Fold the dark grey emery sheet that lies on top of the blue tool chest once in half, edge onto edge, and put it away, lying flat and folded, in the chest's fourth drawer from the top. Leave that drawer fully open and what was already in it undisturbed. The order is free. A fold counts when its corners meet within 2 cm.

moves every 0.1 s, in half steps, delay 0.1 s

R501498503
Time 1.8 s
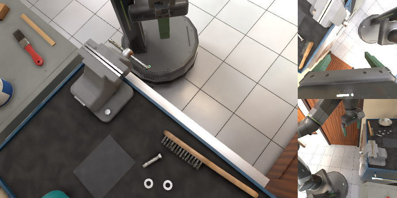C571 R493603331500600500494500600110e499571420

R504508502501496503500
R506522501503492508496
R511536501505486516500
R515548501507480522500
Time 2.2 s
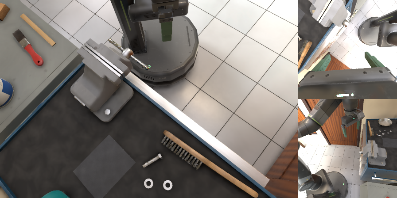C571 R495609331492600503486496599106e500571420

R518556500509476525500
R518558500509474525494
R518560500508474527500
R518558500507476526500
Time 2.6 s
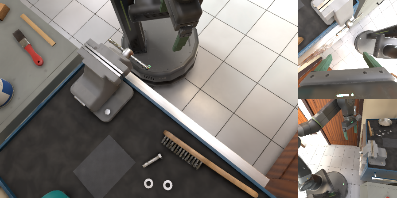C571 R499622331472596506470485594100e505572419

R516558499508476524500
R516558499509474525494
R517558498508474527500
R518556496508476527500
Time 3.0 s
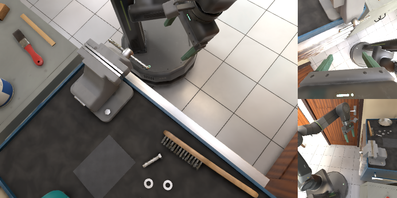C571 R502635330453588505457472586094e511574417

R517556498509476525500
R517558498508474524493
R517556498508474524500
R518556496509476525500
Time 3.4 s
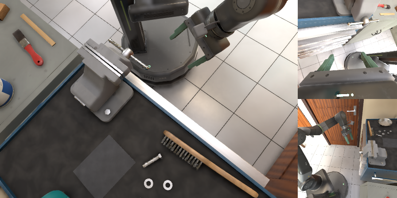C571 R506648329436577500448457574087e517577414

R519556494509476525500
R518556496509474525495
R520554497507474526500
R521556495507476526500
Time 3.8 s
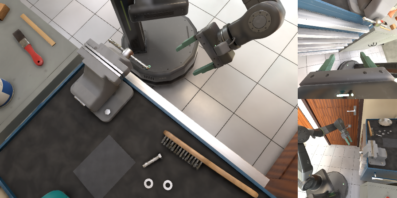C571 R510658327425565493445444562082e524582409

R519556494509476525500
R519556494509474525493
R519554494508474524500
R521554495508476524500
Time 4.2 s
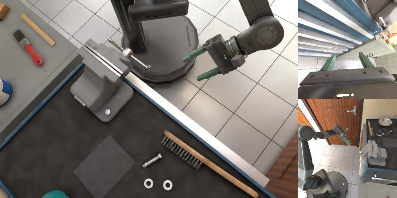C571 R514671326416550481447430548075e532589404

R521556495509476525500
R522556493509474525494
R522556493509474525500
R522556493508474524500
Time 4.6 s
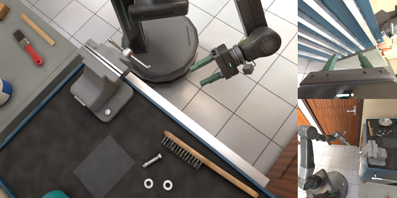C571 R520685324412534466456416531069e540598399

R522556493508474524500
R522554493509476525495
R520558492509476525500
R517560489508474524496
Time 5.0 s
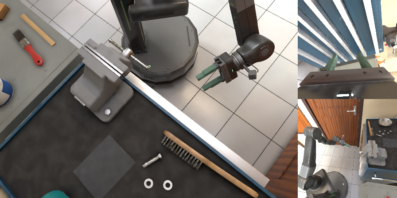C571 R524696322414521454467408519064e547609393

R511566483508474524500
R503572477509476525500
R493578469509476525500
R487582464509474525500
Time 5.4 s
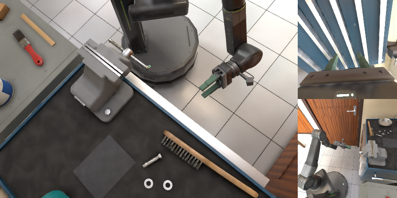C571 R525712317421509439483402508060e549624384

R479584462509476523500
R474582459506478519500
R474566464505484516500
R479546475503488511500
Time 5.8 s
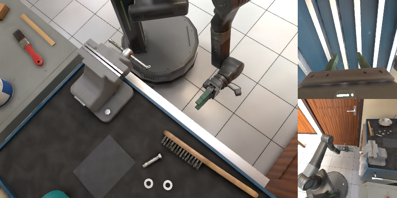C571 R520730308431501428498400501060e544642373

R487526486502492505500
hold
hold
hold
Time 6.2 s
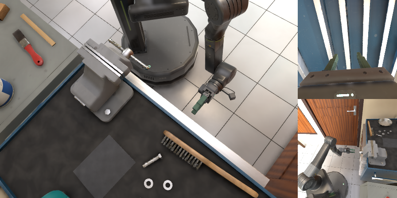C571 R519732307433500426500400500060e541646371

hold
hold
R499496502
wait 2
R496500498
